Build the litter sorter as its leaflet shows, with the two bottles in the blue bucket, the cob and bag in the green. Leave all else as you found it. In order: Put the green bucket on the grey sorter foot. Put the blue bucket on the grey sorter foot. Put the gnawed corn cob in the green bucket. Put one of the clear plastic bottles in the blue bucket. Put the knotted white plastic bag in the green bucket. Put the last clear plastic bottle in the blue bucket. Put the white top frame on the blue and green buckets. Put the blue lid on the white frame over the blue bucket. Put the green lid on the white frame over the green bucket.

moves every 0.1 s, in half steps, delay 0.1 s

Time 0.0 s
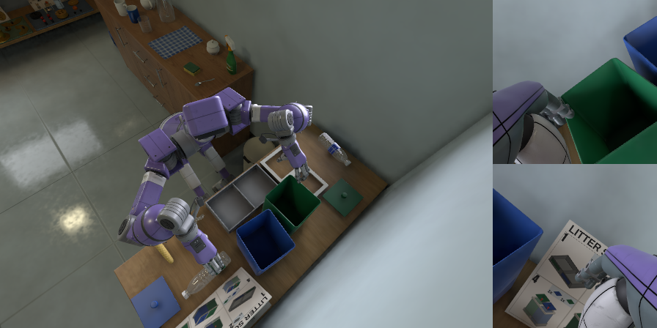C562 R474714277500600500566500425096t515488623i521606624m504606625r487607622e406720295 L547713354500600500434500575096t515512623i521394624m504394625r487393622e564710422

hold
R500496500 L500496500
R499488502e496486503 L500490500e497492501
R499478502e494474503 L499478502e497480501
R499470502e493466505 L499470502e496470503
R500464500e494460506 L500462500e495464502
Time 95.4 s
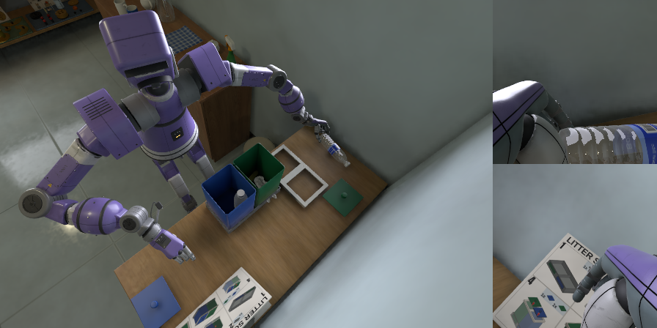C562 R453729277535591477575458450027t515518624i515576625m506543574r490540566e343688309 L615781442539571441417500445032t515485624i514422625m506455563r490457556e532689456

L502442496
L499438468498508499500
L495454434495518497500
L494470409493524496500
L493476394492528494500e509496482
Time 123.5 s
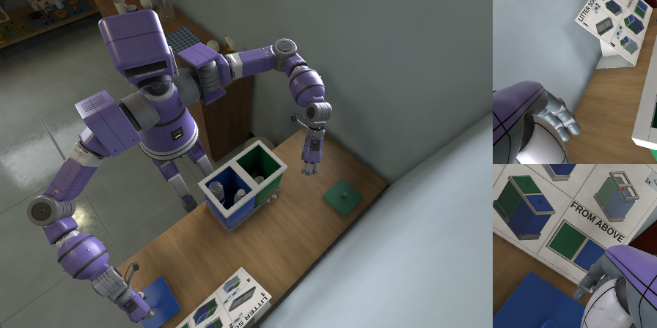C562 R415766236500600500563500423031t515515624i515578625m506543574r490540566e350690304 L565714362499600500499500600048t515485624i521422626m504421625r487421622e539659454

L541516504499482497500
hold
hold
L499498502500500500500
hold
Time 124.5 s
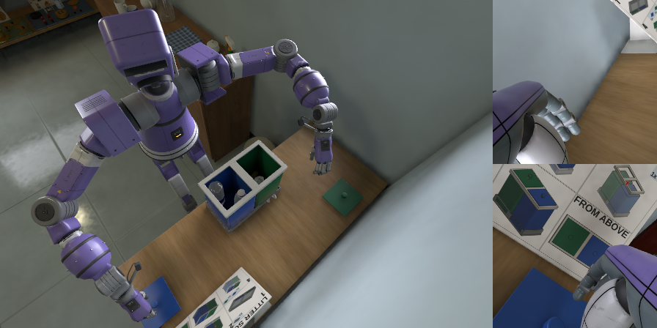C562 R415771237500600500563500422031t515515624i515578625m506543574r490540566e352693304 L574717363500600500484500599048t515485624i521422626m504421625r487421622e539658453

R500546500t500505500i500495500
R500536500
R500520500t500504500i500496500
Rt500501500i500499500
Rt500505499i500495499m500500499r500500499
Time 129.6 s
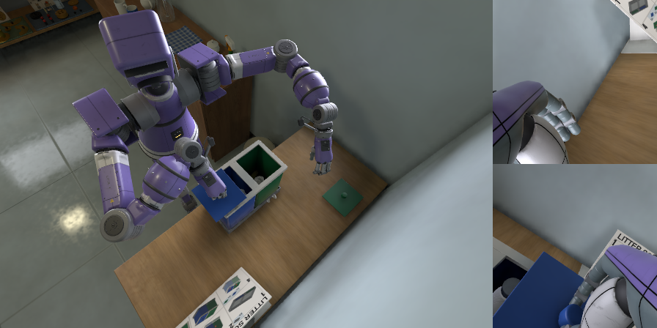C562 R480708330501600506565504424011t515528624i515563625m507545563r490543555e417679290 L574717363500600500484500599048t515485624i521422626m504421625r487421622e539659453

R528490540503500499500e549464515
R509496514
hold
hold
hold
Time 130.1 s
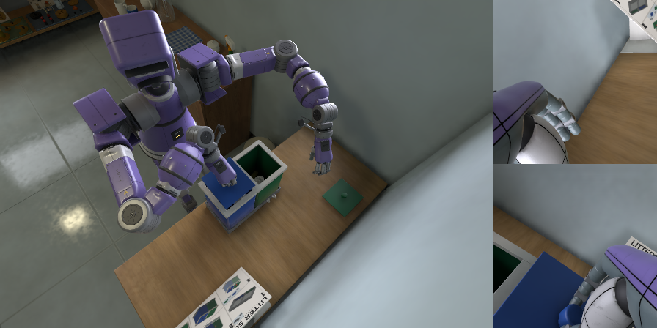C562 R487707340501600508565505424011t515528624i515563625m507545563r490543555e428671294 L574717363500600500484500599048t515485624i521422626m504421625r487421622e539659453

hold
R502514501e496492498
R500528500502498501500e493486496
R499530497e489488494
R499524493e489492494
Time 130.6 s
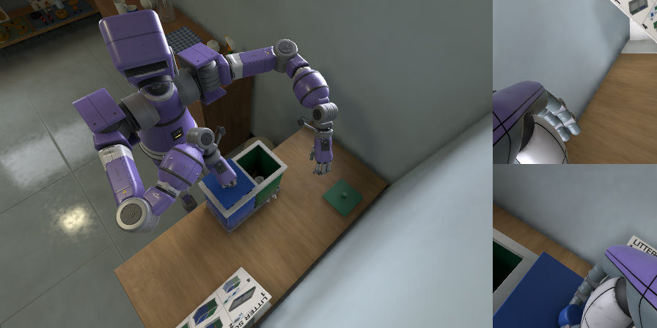C562 R487710340500600508566506425011t515528624i515563625m507545563r490543555e428670293 L574717363500600500484500599048t515485624i521422626m504421625r487421622e539659453

R499512488e488486493
R499504486e486484492
R499500488e489488494
hold
hold
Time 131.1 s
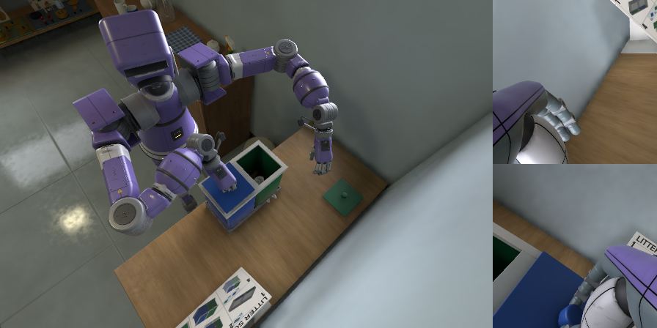C562 R487713337500600509566506425011t515528624i515563625m507545563r490543555e425667291 L574717363500600500484500599048t515485624i521422626m504421625r487421622e539659453

R500500500498500499500
R499504502494500499500e510490503
R501508503490500502500e519480508
R500510504488500501500e522478510
R500510504491500500500e519482508
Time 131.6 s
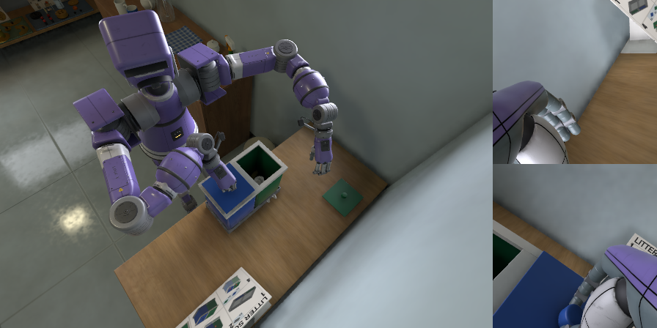C562 R487714338500600505566503425011t515528624i515563625m507545563r490543555e426665292 L573717363500600500484500599048t515485624i521422626m504421625r487421622e539659453

R499510506496500500500e515490506
R501508507e512494507
R501506507e508496506
R500506504
R500500500 L500500500
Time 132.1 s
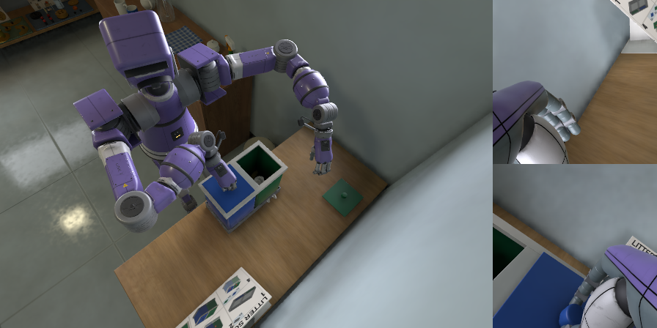C562 R487716339501600500566499425011t515529624i515564625m507545563r490543555e430662294 L573717363500600500484500599048t515485624i521422626m504421625r487421622e539659453

R499500497
Rt503514496
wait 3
Rt501510497i501491497
Rt500503499i500497499
Rt500499500i500501500
Rt500499500i500501500
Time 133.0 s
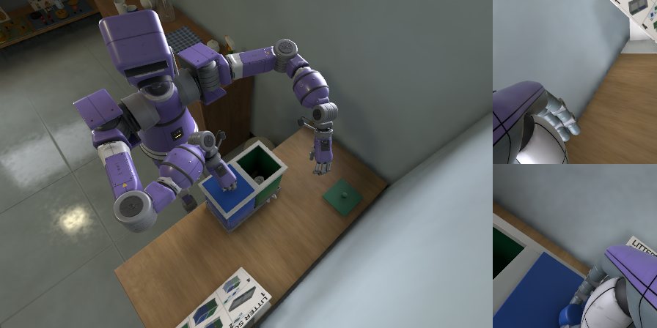C562 R487716339500600500566500425012t515528624i515565625m507545563r490543555e430661294 L574717363500600500484500599048t515485624i521422626m504421625r487421622e539659453

Rt500498500i500502500
Rt500498500i500502500
Rt500494500i500506500m500499502r500499502
Rt500494500i500506500m500499506r500498506
Rm500498507r500497506
Rm500499507r500498506
R500494500t500497500i500503500m500500505r500499505
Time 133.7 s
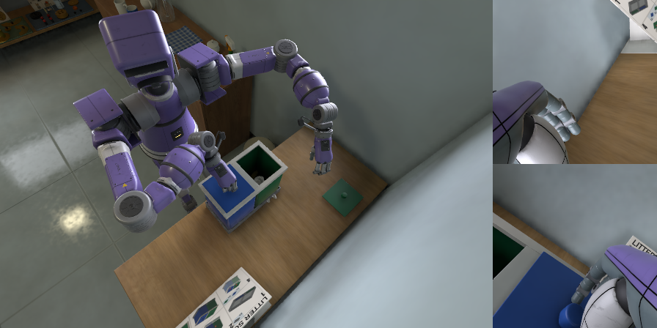C562 R487716339500600500566500425022t515521624i515572625m507543568r490541561e430661294 L573717363500600500484500599048t515485624i521422626m504421625r487421622e539659453

R500468500t500498500m500501504e502458501
R503442495e496434503
R520430475495496497500
R535432451492494494500
R528444426490492493500
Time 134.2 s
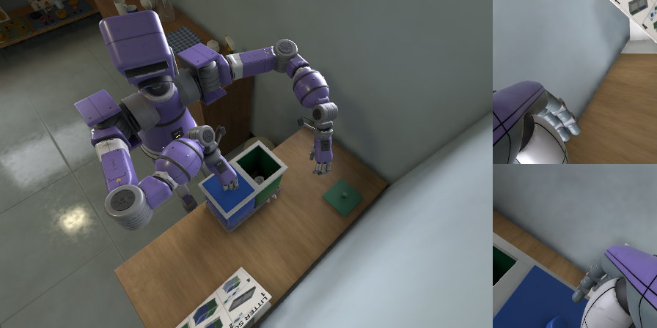C562 R488706336501600499567498425026t515519624i515575625m507543574r490540565e428651293 L574717363500600500484500599048t515485624i521422626m504421625r487421622e539659453

R509450410490490490500
R491454402489490487500
R475462403489490487500e398510475
R463464403488490489500e389516479
R453466405488492489500
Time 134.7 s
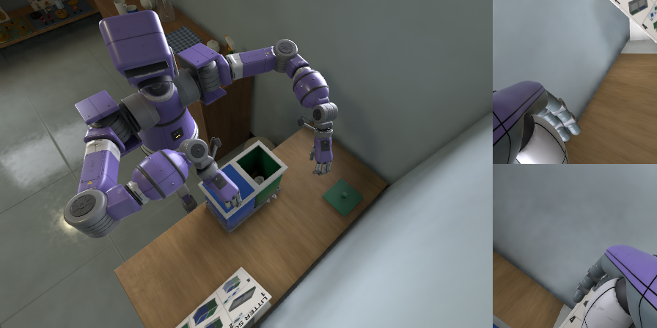C562 R491693313511599490572485432026t515519624i515575625m507543574r490540566e408648287 L573717363500600500484500599048t515485624i521422626m504421625r487421622e539659453

R448470411490492488500
R440472413490490488500
R432474419490490488500
R425474424490492488500
R417476435490492488500
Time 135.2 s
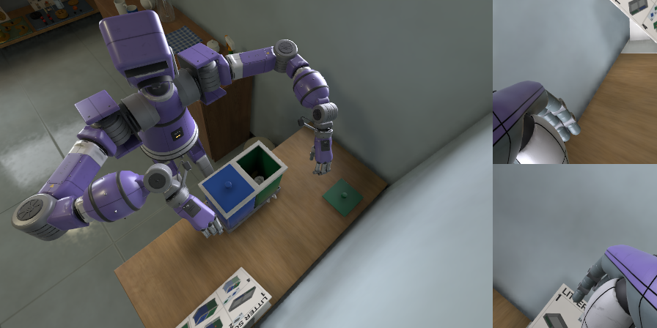C562 R476684289523596482575471441026t515519624i515575625m507543574r490540566e375653287 L574717363500600500484500599048t515485624i521422626m504421625r487421622e539659453

R412478449490492488500
R410482468490492488500
R422486485493492492500
R455494494496496495500
R488498498
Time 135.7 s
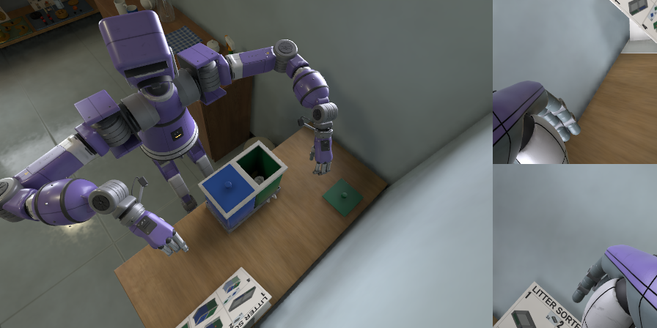C562 R454679276534591477576459450026t515519624i515575625m507543574r490540566e345658301 L573717363500600500484500599048t515485624i521422626m504421625r487421622e539659453

hold
hold
R500502500 L500502500
R500514500502500501500e502510496 L500512500e503520499
R501530498504500502500e503524495 L500528500502500501500e506544501
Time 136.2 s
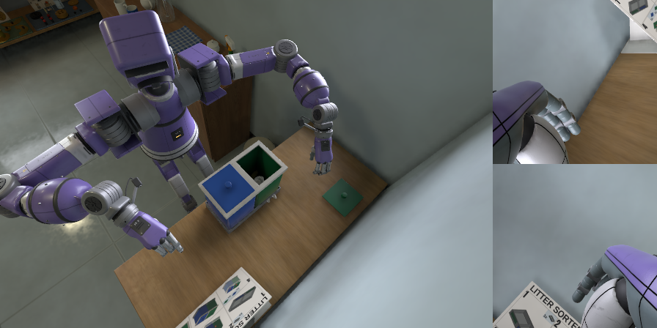C562 R453678276535591476576458450026t515519624i515575625m507543574r490540566e343659303 L574717363500600500484500599048t515485624i521422626m504421625r487421622e539659453

R502542496e504540493 L499544502504500502500e508562502
R501544498502500501500e504550493 L500546500e507568504
R500550500e501554494 L500550500e506572506
R500556500e499552497 L500556500e504572505
R500544500e498544499 L502544501e503558504
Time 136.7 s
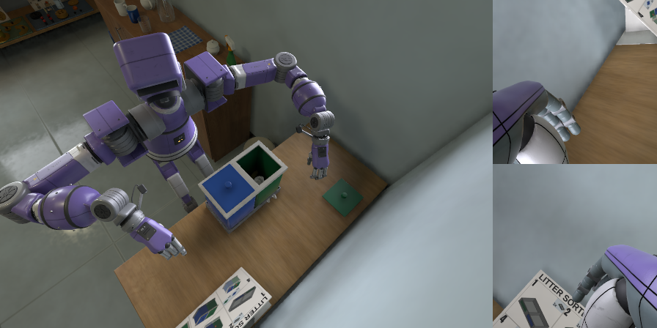C562 R453691276533592478576460449026t515519624i515575625m507543574r490540566e344669301 L573729363499600502485498599048t515485624i521422626m504421625r487421622e541675453

R500538500e498540499 L500538500e504548502
R499534502e498538499 L500534500e504544502
R499532502e500536500 L500532500e504542502
R500528500498500499500e499532502 L500526500e502538501
R500530500e499528502 L500530500e504538502
